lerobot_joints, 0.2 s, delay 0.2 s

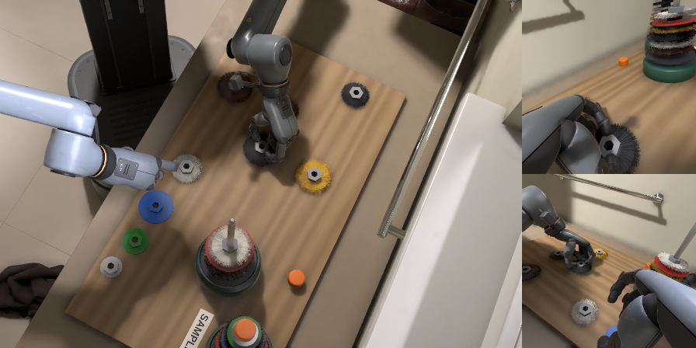R joints 47 59 -60 114 90 -50 5, 477 -45 129, -36 17 -92, 55 83 -6, 29, tips 17 15 108, 27 78 109, 6 44 75, -13 40 66. L joints -14 43 -31 122 0 -54 83, 460 205 25, 13 -39 -91, -90 -43 5, 13, tips 18 -24 107, 26 -64 108, 6 -44 71, -13 -40 63. Torso joints 664. Base. Camera 1055 -70 1463, -35 16 -92, 28 96 7
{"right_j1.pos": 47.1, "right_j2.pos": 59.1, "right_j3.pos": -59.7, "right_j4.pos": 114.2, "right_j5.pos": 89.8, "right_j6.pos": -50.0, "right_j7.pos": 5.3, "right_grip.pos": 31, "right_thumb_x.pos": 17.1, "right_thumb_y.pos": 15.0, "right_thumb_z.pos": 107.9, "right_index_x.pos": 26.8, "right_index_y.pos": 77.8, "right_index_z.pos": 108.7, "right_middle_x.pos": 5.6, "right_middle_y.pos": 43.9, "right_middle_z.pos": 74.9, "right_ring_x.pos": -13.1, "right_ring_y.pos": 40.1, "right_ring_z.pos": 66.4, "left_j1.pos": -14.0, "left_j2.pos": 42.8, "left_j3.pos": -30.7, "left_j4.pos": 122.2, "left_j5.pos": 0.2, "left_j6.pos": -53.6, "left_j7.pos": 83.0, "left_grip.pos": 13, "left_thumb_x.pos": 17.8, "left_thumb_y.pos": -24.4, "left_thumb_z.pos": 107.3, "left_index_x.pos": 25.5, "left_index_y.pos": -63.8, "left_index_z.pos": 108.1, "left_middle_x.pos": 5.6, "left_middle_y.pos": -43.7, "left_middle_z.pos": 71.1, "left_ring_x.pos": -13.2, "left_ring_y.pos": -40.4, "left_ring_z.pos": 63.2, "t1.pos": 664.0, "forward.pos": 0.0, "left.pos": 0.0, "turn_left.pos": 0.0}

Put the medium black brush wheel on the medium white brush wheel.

{"right_j1.pos": 47.1, "right_j2.pos": 59.1, "right_j3.pos": -59.8, "right_j4.pos": 114.2, "right_j5.pos": 89.8, "right_j6.pos": -50.0, "right_j7.pos": 5.3, "right_grip.pos": 31, "right_thumb_x.pos": 17.0, "right_thumb_y.pos": 15.1, "right_thumb_z.pos": 107.8, "right_index_x.pos": 26.7, "right_index_y.pos": 77.9, "right_index_z.pos": 108.7, "right_middle_x.pos": 5.6, "right_middle_y.pos": 44.0, "right_middle_z.pos": 74.2, "right_ring_x.pos": -13.3, "right_ring_y.pos": 40.3, "right_ring_z.pos": 65.7, "left_j1.pos": -3.1, "left_j2.pos": 44.8, "left_j3.pos": -28.4, "left_j4.pos": 125.9, "left_j5.pos": 9.9, "left_j6.pos": -65.2, "left_j7.pos": 82.1, "left_grip.pos": 10, "left_thumb_x.pos": 17.4, "left_thumb_y.pos": -25.1, "left_thumb_z.pos": 106.5, "left_index_x.pos": 25.5, "left_index_y.pos": -58.8, "left_index_z.pos": 107.1, "left_middle_x.pos": 5.6, "left_middle_y.pos": -43.7, "left_middle_z.pos": 67.0, "left_ring_x.pos": -13.2, "left_ring_y.pos": -40.4, "left_ring_z.pos": 59.0, "t1.pos": 664.1, "forward.pos": 0.0, "left.pos": 0.0, "turn_left.pos": 0.0}
